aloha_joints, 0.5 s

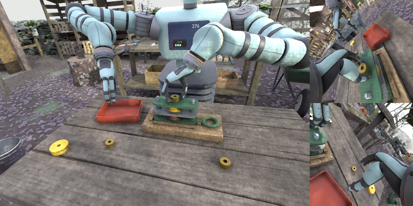R joints 96 80 -88 119 84 -55 63, 519 -201 144, 0 0 -100, 92 39 0, 72, tips 12 -3 104, 18 81 105, 3 82 105. L joints 73 42 -53 110 94 -81 34, 468 1 122, 0 2 -100, -40 92 2, 30, tips 13 -18 104, 18 -60 105, 3 -61 105. Torso joints 212. Base. Camera 932 80 377, -82 -27 -50, -28 96 -7
[1.278, 0.739, -0.928, 1.915, 1.642, -1.407, 0.591, 0.37, 0.013, -0.018, 0.104, 0.018, -0.060, 0.105, 0.003, -0.061, 0.105, 1.682, 1.390, -1.533, 2.069, 1.474, -0.969, 1.104, 0.89, 0.012, -0.003, 0.104, 0.018, 0.081, 0.105, 0.003, 0.082, 0.105, 0.212, 0.000, 0.000, 0.000]

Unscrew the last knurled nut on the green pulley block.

[1.369, 0.547, -0.883, 1.427, 2.432, -1.865, -0.521, 0.24, 0.013, -0.024, 0.103, 0.018, -0.056, 0.105, 0.003, -0.057, 0.105, 1.686, 1.394, -1.532, 2.073, 1.478, -0.973, 1.105, 0.89, 0.013, -0.003, 0.104, 0.018, 0.082, 0.105, 0.004, 0.082, 0.105, 0.211, 0.000, 0.000, 0.000]
